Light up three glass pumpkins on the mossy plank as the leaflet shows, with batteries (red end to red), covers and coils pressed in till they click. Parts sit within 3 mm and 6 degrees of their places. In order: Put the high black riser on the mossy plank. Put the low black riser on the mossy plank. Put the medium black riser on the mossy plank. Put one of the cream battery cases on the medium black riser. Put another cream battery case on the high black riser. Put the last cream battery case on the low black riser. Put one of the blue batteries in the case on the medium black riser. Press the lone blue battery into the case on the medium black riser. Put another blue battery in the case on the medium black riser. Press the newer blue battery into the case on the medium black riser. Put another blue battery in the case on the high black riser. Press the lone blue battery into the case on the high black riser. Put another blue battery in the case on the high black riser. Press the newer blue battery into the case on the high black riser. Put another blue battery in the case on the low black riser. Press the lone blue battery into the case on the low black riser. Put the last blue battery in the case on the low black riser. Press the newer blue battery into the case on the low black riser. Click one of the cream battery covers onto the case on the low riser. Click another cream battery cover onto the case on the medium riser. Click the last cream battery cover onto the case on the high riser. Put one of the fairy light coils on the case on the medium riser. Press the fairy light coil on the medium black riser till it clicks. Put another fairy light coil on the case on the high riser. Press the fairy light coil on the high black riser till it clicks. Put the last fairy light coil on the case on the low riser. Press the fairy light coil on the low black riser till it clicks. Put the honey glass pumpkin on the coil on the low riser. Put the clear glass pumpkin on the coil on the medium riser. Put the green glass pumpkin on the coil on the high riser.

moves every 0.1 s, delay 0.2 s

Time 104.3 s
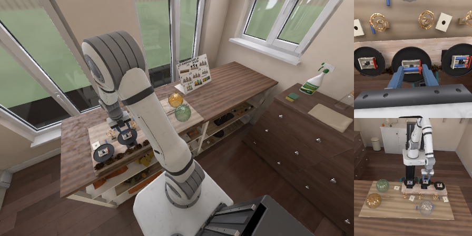C549 R424652358500600500584499554043e472525317 E460549

hold
hold
hold
R501502501
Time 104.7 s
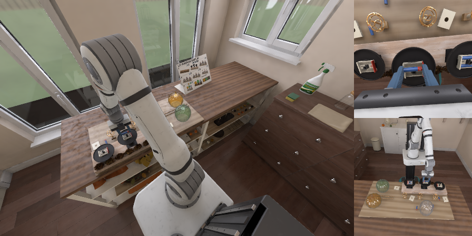C549 R423656357500600500585500553043e470527318 E460549

R501504501
R500506500
R500505499
R500503499
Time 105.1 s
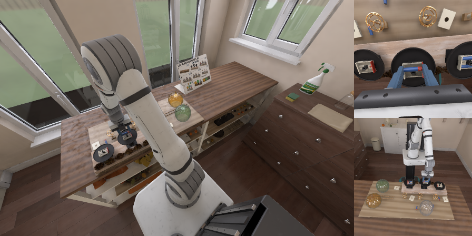C549 R423658357500600500585500553043e470527319 E460549

hold
hold
R500500500500500500510
R500500500500500500507
hold
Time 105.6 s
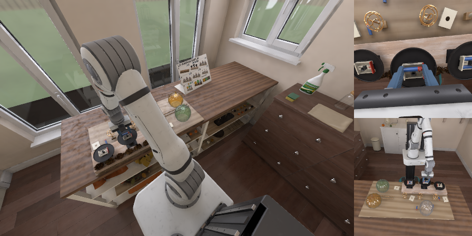C549 R423659357500600500585500553043e469528319 E460549

hold
hold
hold
hold
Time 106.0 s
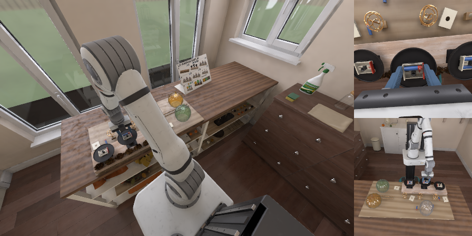C549 R423659357500600500585500553050e469528319 E460549

hold
R500496501
R500493501500500500470
R500494500
hold
R500500500
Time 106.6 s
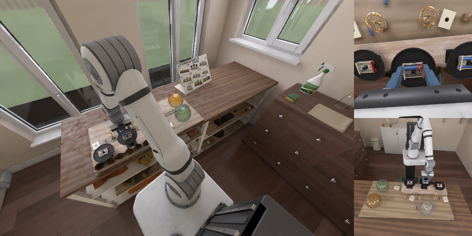C549 R423657357500600500585500553043e469527319 E460549

hold
hold
hold
R500502500
R500504500
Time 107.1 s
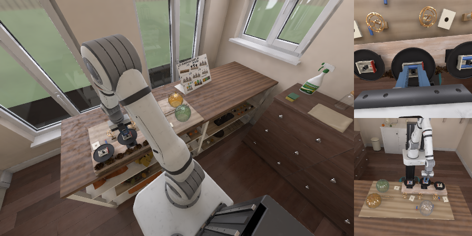C549 R423657357500600500585500553020e470527318 E460549

R500506500
R500506500
R500505500
R500506500
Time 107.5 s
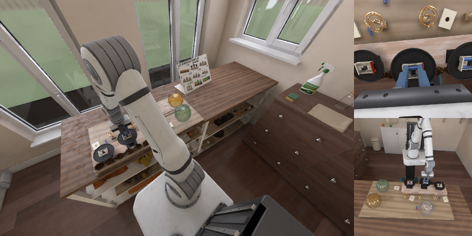C549 R423659357500600500585500553020e469528319 E460549

hold
hold
R500493500
R499484501500498499503
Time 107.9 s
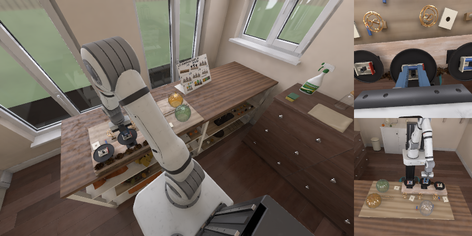C549 R423660358500600500585500553020e468528320 E460549

R493482505500492499500
R485488511500485498506
R472498521501474497500
R461506529501463496508
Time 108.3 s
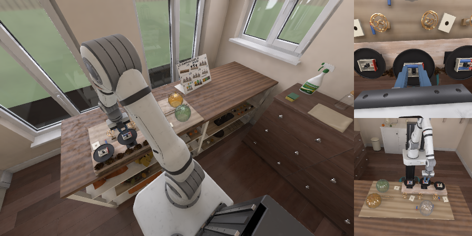C549 R421654359501600500581499559028e469527318 E460549

R453511535501455494500
R449513539500451493508
R448513539499450493500
R449512538498451493505
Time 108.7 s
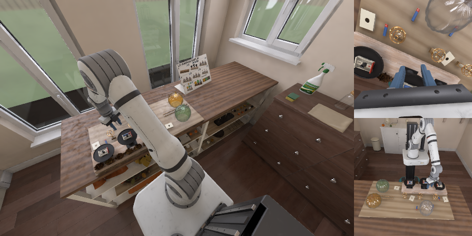C549 R404657371507600503537495593041e459536325 E460549

R455513534498456494500
R463517528498464495500
R475526519499475496500
R485536511500486498500
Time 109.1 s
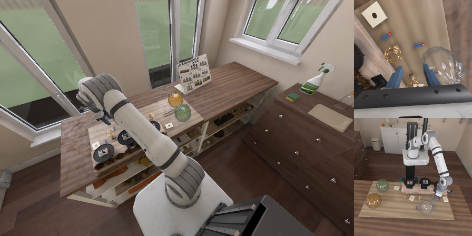C549 R384663386514599506470498596050e444557334 E460549

R493542505500494500500
R498540502500498500503
R500530501
R500520500
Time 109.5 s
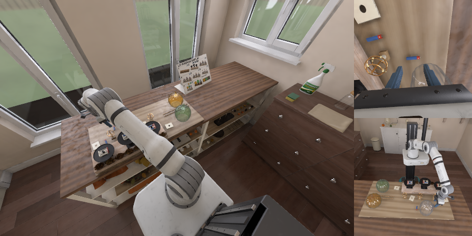C549 R378678391516598507453501588050e436574338 E460549

R500509500
hold
hold
hold
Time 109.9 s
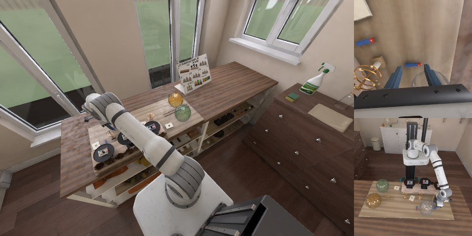C549 R378685391516598508453501588053e435580339 E460549

hold
R502507500500501501500
R503515501
R503517502500501500500
R502512501
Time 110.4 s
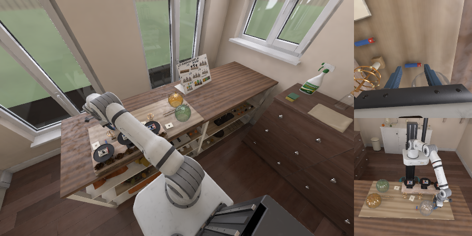C549 R379687391515599508453500589053e435580340 E460549

R501506500
hold
hold
R500500500500500500480
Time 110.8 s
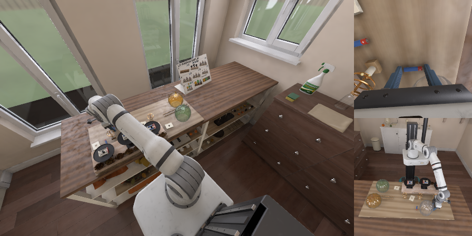C549 R379691391515599508454500589053e434584340 E460549

hold
hold
hold
hold
hold
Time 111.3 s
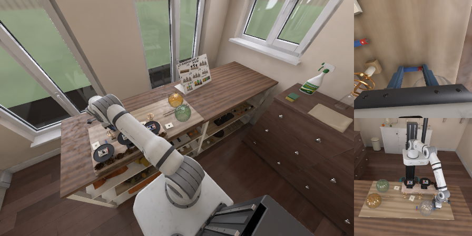C549 R379692391515599508454500589044e434584340 E460549

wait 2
R499489499
R498477498
R497464498
R500459498500501500500
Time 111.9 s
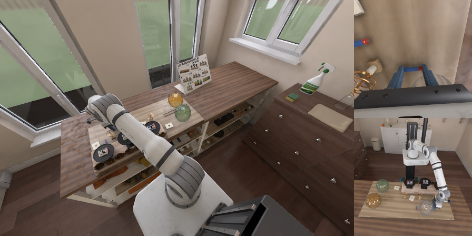C549 R379689391515599508454500589043e435583340 E460549

R505459496501505501500
R511464491501510502500
R521472483501518503500
R530479475502526504500
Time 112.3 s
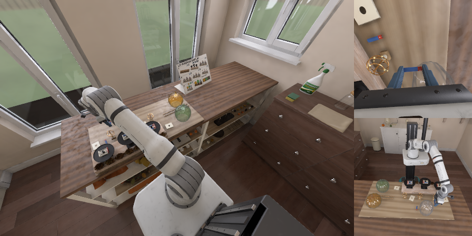C549 R380673390514599508458499591043e437572338 E460549

R540481468502534505500
R545479463502540506500
R548479461501543507500
R549479460500543506500
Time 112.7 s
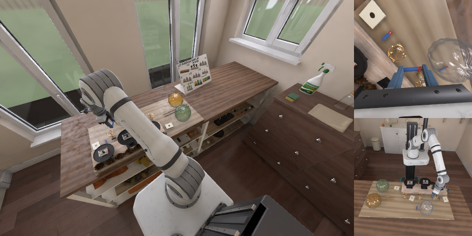C549 R394663379510599506499494600043e446553332 E460549

R548480461499542505500
R545481463499540505500
R539483468499534504500
R531487474498528503500
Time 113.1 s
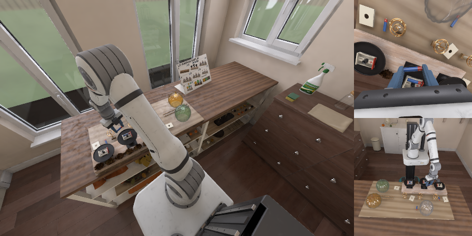C549 R414655362504600503557496582043e462533321 E460549

R521499482498520502500
R513510489499513501500
R507515495499506500500
R502514498
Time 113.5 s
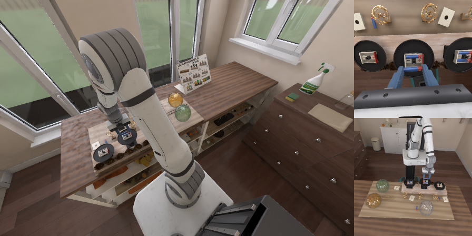C549 R425652353500600500583500556043e473523314 E460549

R500509500500500500500
hold
hold
hold
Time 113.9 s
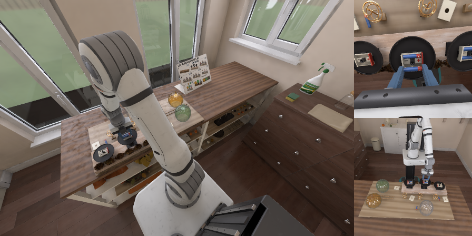C549 R427657352500600500585500553043e472525315 E460549

R500502500
R500504500
R500505500
R500505500
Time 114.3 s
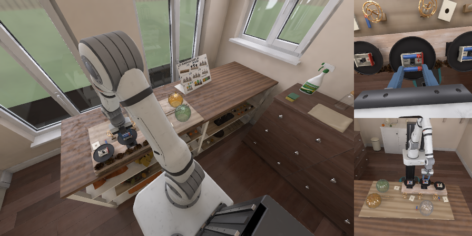C549 R427657352500600500585500553043e472525315 E460549

hold
hold
R500500500
hold
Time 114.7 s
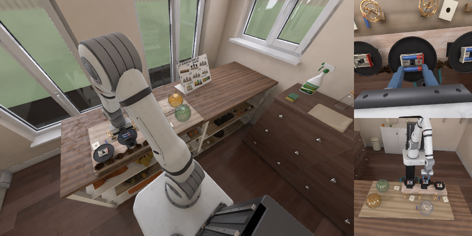C549 R427659352500600500585500553043e471526316 E460549

R500500500500500500510
R500500500500500500507
hold
hold
hold
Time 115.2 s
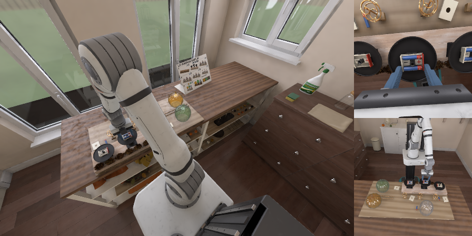C549 R427659352500600500585500553052e470526316 E460549

hold
R500496500
R501493499500500500470
R501494499
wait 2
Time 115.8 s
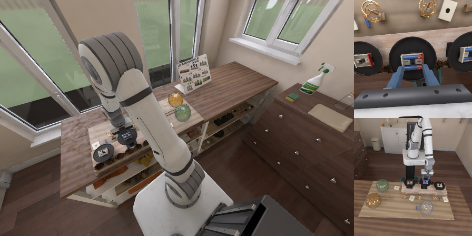C549 R427657352500600500585500553041e471525316 E460549

hold
R500499500
R500500500
R500502500
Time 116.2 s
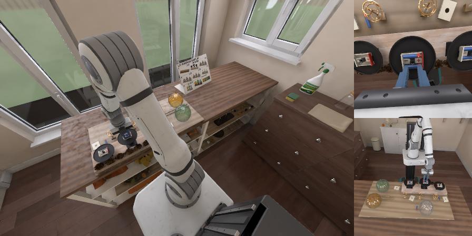C549 R427657352500600500585500553020e472525315 E460549

R500505500
R500506500
R500506500
R500505500
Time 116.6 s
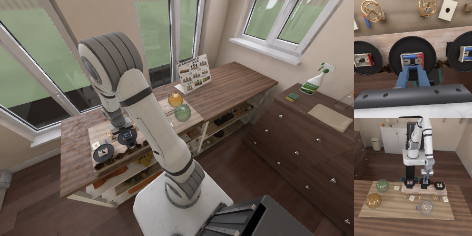C549 R427658352500600500585500553020e471525316 E460549

R500506500
R500505500
hold
hold
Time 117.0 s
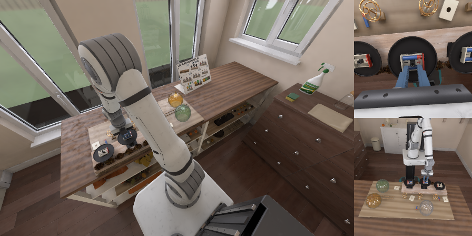C549 R427660352500600500585500553020e470526317 E460549

R500493500
R500485501500499501503
R498482509500494502503
R497487519499488503507
R493497535499479504500
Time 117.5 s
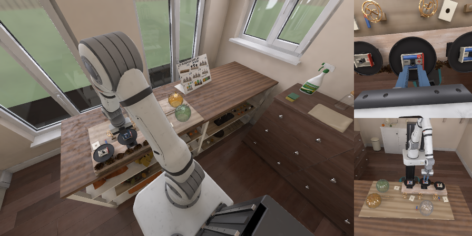C549 R427657352500600500585500553020e472525315 E460549

R490505547499471506507
R487509557499464509500
R486511562500461510506
R487514565502459511500
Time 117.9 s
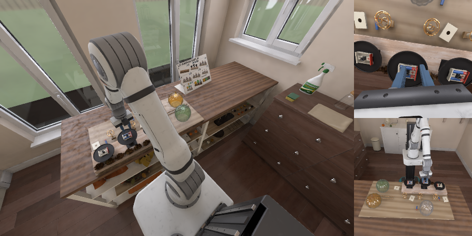C549 R424655365494600498566506575034e472527322 E460549

R487517564504460512506
R487524561505462512500
R487531556505465512504
R489534548505470510500
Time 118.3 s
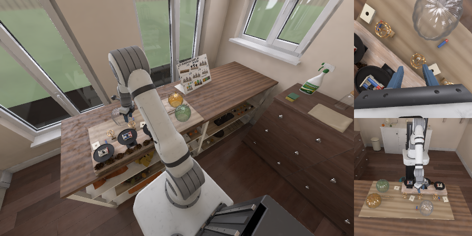C549 R418660392481598491513512598046e470541341 E460549

R491533540505476509500
R494531528505483507500
R496529518503489505500
R498524508502494502500
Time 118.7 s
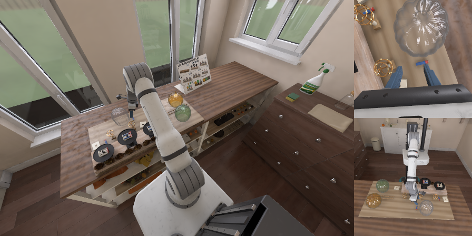C549 R413674412471595486468504595050e468560357 E460549

R499518502
R499509499
hold
hold
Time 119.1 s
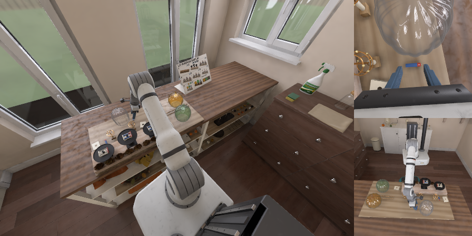C549 R412684417469594485458500591050e467570363 E460549

R500499500
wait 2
R497507499500501500500
R494514498
R493516497
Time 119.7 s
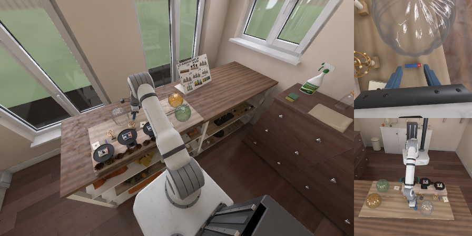C549 R412685417469594486458500591050e467571363 E460549

R495512498
R498506499
hold
hold
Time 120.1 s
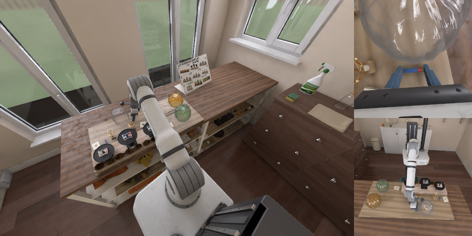C549 R410690416469594486459500591050e465575363 E460549

R500500500500500500482
hold
hold
hold
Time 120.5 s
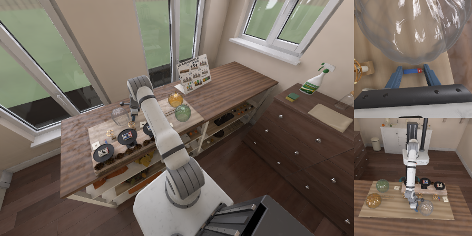C549 R409691416469594486459500591046e464575364 E460549

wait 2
R504490501
R507479502
R506466502
R503460500500501500500
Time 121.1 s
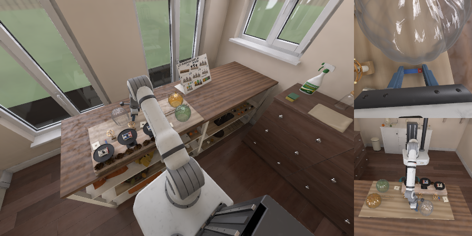C549 R410690416469594486459500591043e465574363 E460549

R500455495499503499500
R498454488498506498500
R494454478498510496500
R491458469497514495500
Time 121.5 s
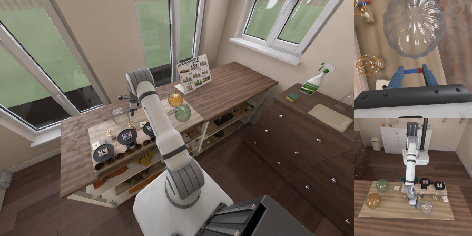C549 R411674416469594487461500592043e468564359 E460549

R487468459496519493500
R485480452495523492500
R483493445495527491500
R482501441496529491500
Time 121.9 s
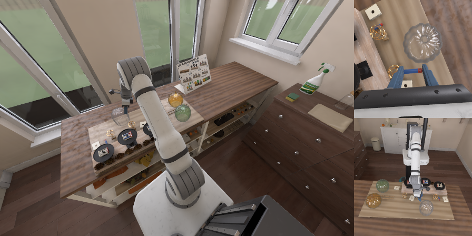C549 R408657404473596489481506598043e467548347 E460549

R481505439497530491500
R481506438497531491500
R481506438498532491500
R482506438498532491500
